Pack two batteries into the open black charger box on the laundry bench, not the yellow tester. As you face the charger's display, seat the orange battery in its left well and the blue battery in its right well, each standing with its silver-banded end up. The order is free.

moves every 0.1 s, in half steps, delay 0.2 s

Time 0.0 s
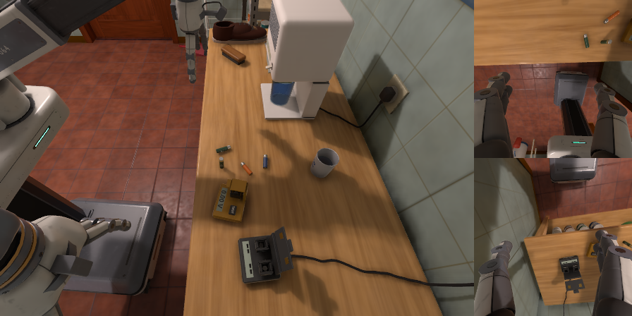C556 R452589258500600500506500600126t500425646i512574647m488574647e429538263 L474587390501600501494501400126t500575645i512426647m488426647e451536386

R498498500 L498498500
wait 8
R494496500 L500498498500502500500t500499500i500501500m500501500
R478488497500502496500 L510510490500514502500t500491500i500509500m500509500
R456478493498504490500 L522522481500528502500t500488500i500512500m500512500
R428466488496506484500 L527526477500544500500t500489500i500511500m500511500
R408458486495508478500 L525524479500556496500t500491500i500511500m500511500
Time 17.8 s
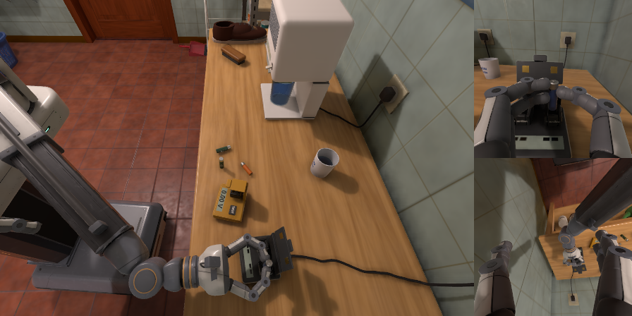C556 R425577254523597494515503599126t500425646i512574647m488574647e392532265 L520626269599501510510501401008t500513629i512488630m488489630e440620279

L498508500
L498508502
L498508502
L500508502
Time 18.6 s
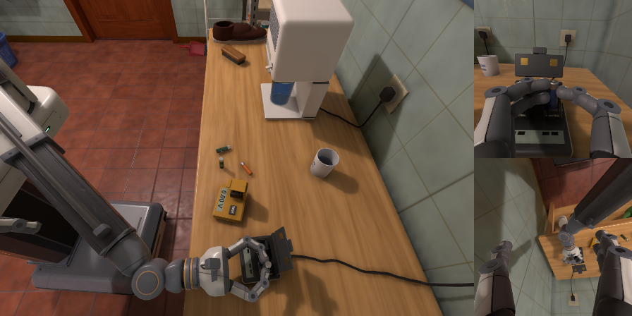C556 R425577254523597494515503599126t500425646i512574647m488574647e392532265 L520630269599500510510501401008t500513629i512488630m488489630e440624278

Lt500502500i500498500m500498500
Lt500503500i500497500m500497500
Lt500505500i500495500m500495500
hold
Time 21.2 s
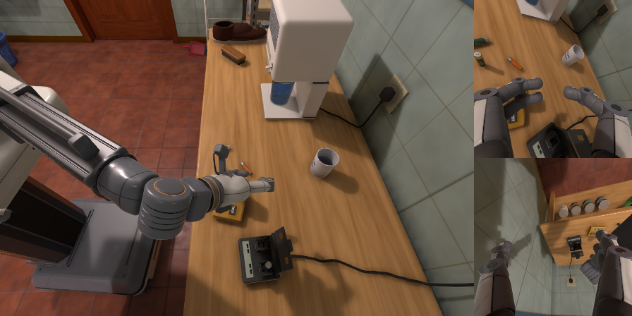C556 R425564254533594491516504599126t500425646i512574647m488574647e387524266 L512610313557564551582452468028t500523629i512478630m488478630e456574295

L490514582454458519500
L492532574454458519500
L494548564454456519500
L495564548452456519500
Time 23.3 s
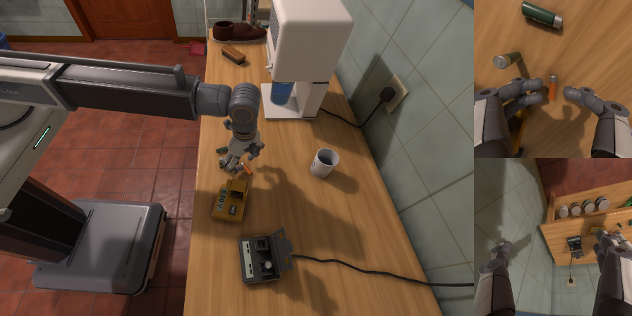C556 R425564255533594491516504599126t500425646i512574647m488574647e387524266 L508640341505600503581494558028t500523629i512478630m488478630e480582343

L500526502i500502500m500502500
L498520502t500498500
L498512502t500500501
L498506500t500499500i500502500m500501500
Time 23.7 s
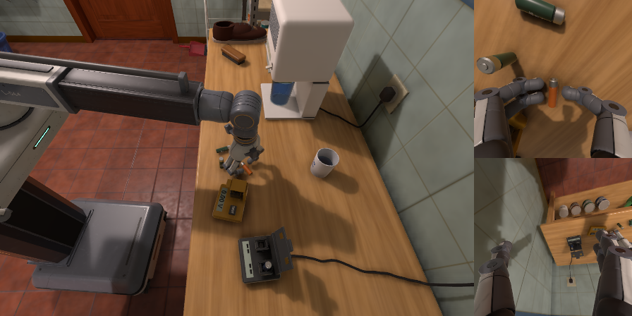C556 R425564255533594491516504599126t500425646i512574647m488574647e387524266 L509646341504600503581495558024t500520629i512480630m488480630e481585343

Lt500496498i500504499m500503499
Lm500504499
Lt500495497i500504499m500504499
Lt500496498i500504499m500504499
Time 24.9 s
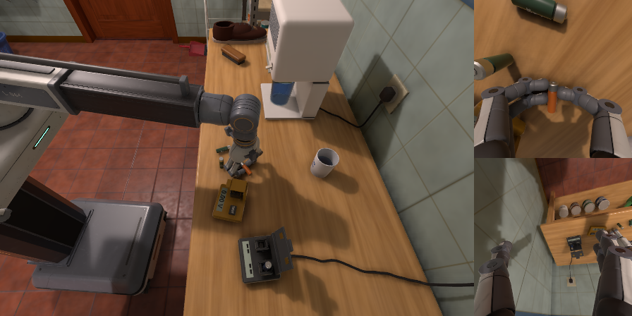C556 R424564255533594491516504599126t500425646i512574647m488574647e387524266 L509648341504600503581495558010t500513627i512487629m488487629e481587343

L500488500500502500500
L500468500t500495498
L500442498508510494500i500504499m500504498
L498420496520522487500
L496416490532534481500
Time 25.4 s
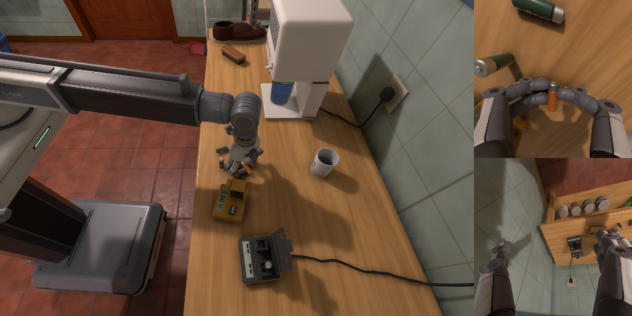C556 R425564255533594491516504599126t500425646i512574647m488574647e387524266 L509645341504600503582495558009t500513628i512487629m488487630e481585343

L498422486535540477500
L498428482537542475500
L499430478539544473500
L499434470539544473500
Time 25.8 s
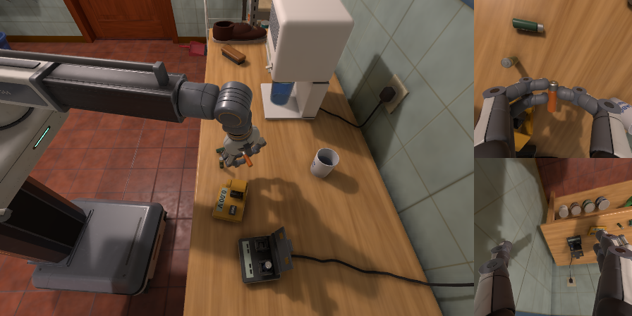C556 R425564255533594491516504599126t500425646i512574647m488574647e387524266 L509629340519596520590475536009t500513628i512487630m488487630e473573333

L501440462539542475500
L503448454539542475500
L505454448539544473500
L505464444539544473500
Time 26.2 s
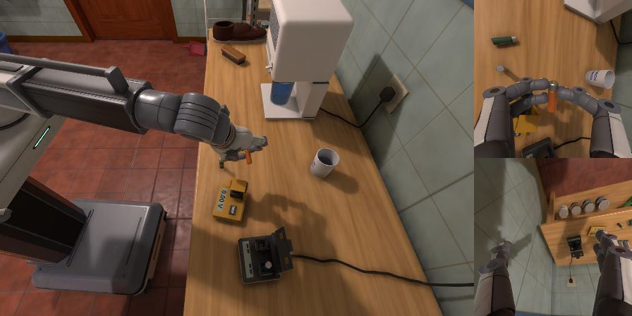C556 R425564255533594491516504599126t500425646i512574647m488574647e387524266 L510614333547580537587452493009t500513628i512487630m488487630e456569318

L504472440539544475500
L506480436539544475500
L506488434537544475500
L506494434537542473500
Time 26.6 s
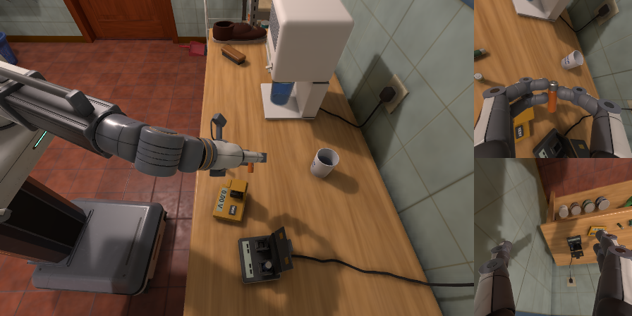C556 R425564255533594491516504599126t500425646i512574647m488574647e387524266 L512607321572558538569446452009t500513628i512487630m488487630e444575308

L508500434537542473500
L508502434537544475500
L508502436537544475500
L508502436539544473500
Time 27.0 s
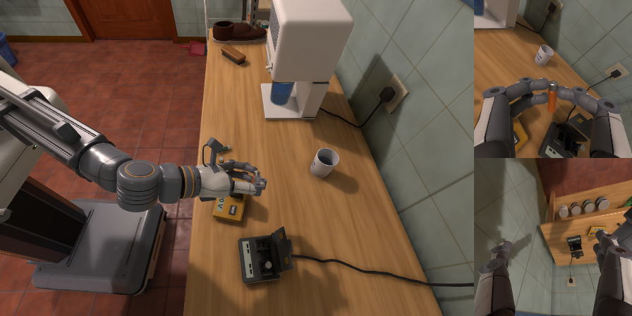C556 R425564255533594491516504599126t500425646i512574647m488574647e387524266 L514606308589537528544452424009t500513628i512487630m488487630e438584304

L510508436539544473500
L510516438537544475500
L510526442537544475500
L507540450533540477500
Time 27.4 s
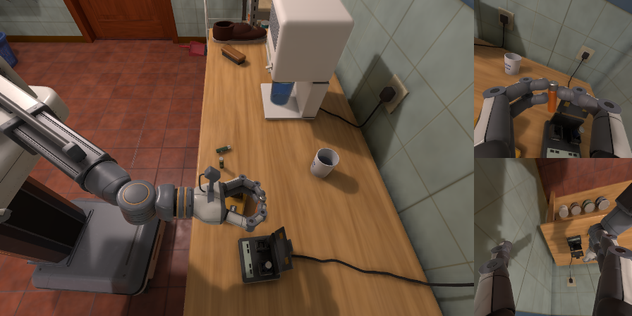C556 R425564255533594491516504599126t500425646i512574647m488574647e387524266 L517606293599515506510472405009t500513628i512487630m488487630e435596303

L505558462528530483500
L503558478518518490500
L500540490508510494500
L498524498
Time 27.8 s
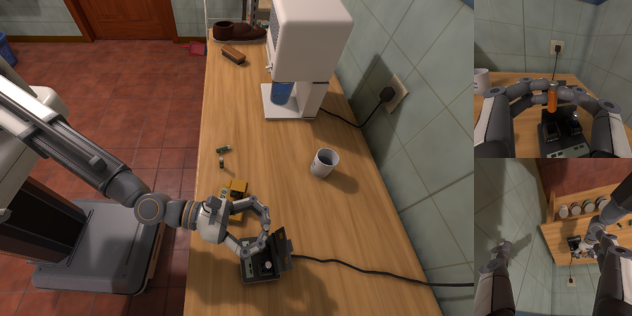C556 R425564255533594491516504599126t500425646i512574647m488574647e387524266 L519615282598502481481496402009t500513628i512487630m488487630e437610306

L498520500
L498516500
L498510500
L498504502
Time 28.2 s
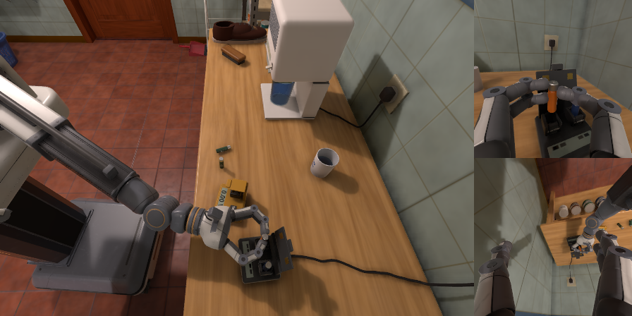C556 R425564255533594491516504599126t500425646i512574647m488574647e387524266 L519623280597500476476500403009t500513628i512487630m488487630e438617307

L500502502
hold
hold
hold
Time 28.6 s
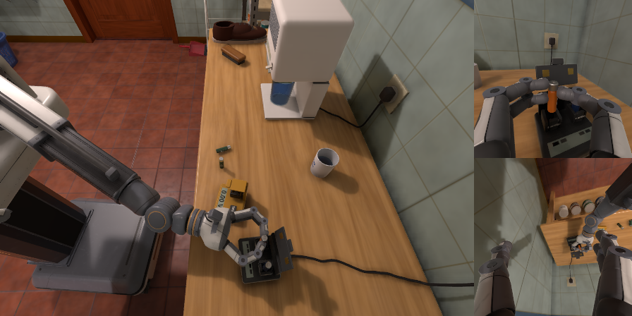C556 R425564255533594491516504599126t500425646i512574647m488574647e387524266 L519625280597500476476500403009t500513628i512487630m488487630e438619307

L498498502
L498502502498500498500
L500506502
L500508500
L500508500
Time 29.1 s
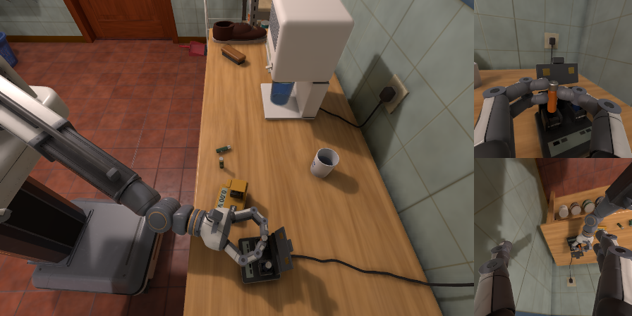C556 R425564255533594491516504599126t500425646i512574647m488574647e387524266 L519626281597499476476500403009t500513628i512487630m488487630e438619307

L498508500
L498508500
L498508502
L498510502
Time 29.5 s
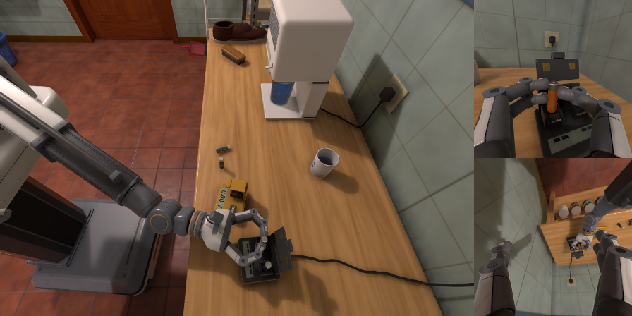C556 R425564255533594491516504599126t500425646i512574647m488574647e387524266 L519628280597499476476500403009t500513628i512487630m488487630e439622307

L498510502
L498510500m500504499
Lt500498499i500502499m500502499
Lt500501500i500499500m500499500
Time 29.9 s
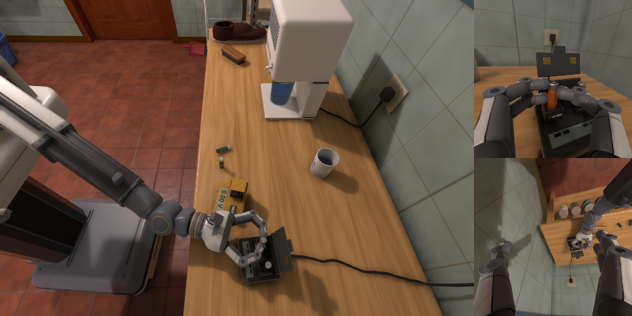C556 R425564255533594491516504599126t500425646i512574647m488574647e387524266 L519630281597499476476500403009t500513628i512487630m488487630e439624307

Lt500502500i500498500m500498500
Lt500503500i500497500m500497500
Lm500497500
Li500498500
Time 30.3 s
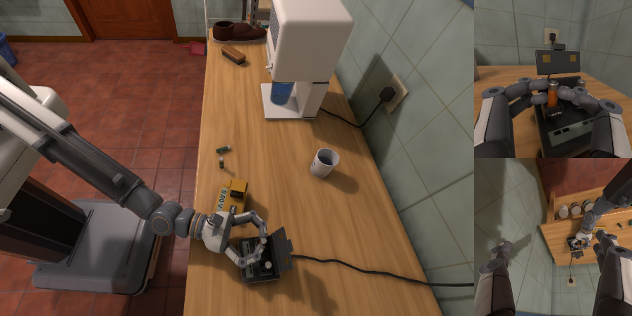C556 R425564255533594491516504599126t500425646i512574647m488574647e387524266 L519631280597499476476500403012t500515628i512486630m488486630e439624307

hold
hold
hold
L498474502
L494450502
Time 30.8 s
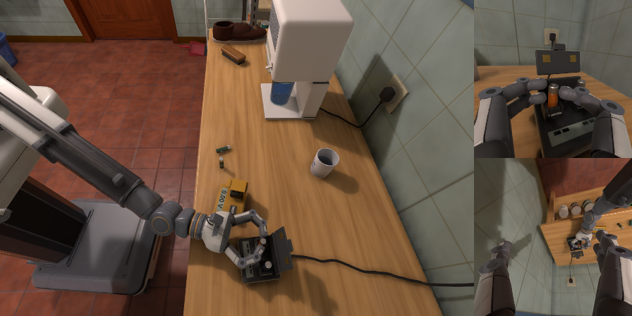C556 R425564255533594491516504599126t500425646i512574647m488574647e387524266 L519631280597499476476500403016t500517628i512483630m488483630e439624307

L474434507t500501500
L452432511t500505500i500496500m500496500
L438436516t500512502i500489500m500489500
L434444516
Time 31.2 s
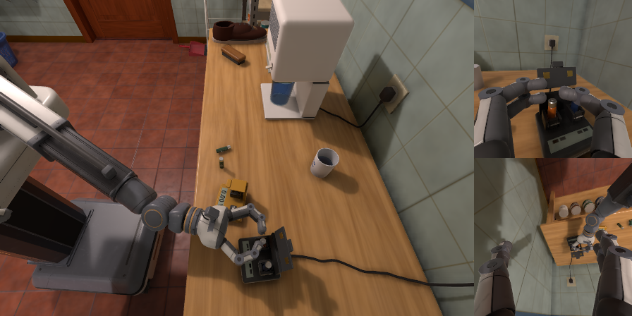C556 R425564255533594491516504599126t500425646i512574647m488574647e387524266 L516621281597499476476500403017t500517628i512483630m488483630e436618308

L444458513t500508502m500492501
L458468511
L478482507t500501500
Lt500500499
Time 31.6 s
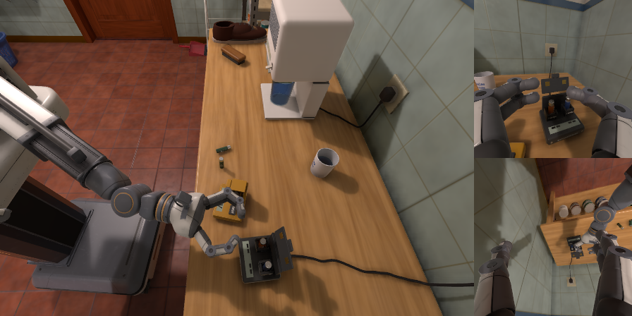C556 R424564255533594491516504599126t500425646i512574647m488574647e387524266 L503611284597499476476500403039t500529630i512473630m488473631e422607312

Lt500500499
hold
L498498500
hold
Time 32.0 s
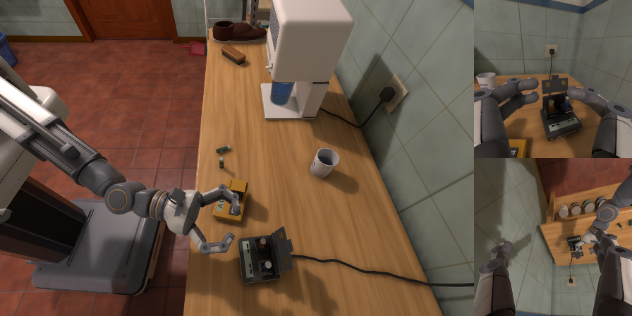C556 R425564255533594491516504599126t500425646i512574647m488574647e387524266 L502610285597499476476500403039t500529629i512473630m488472631e422606312

hold
hold
hold
hold
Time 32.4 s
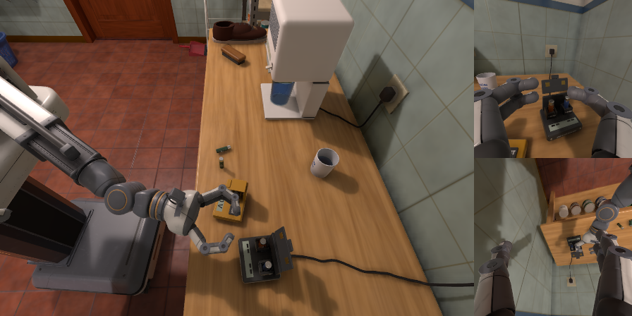C556 R425564255533594491516504599126t500425646i512574647m488574647e387524266 L502610285597499476476500403039t500529629i512472630m488472631e421606312

hold
hold
hold
hold
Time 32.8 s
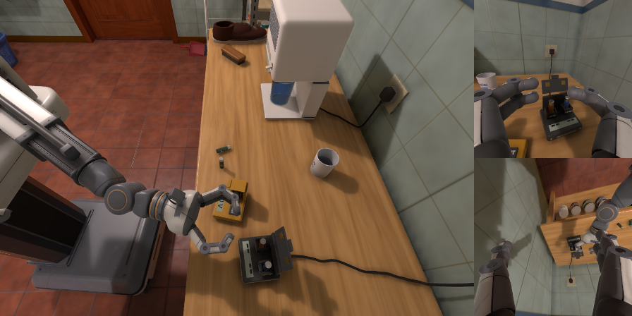C556 R425564255533594491516504599126t500425646i512574647m488574647e387524266 L502610285597499476476500403039t500529629i512472630m488472631e421606312

done
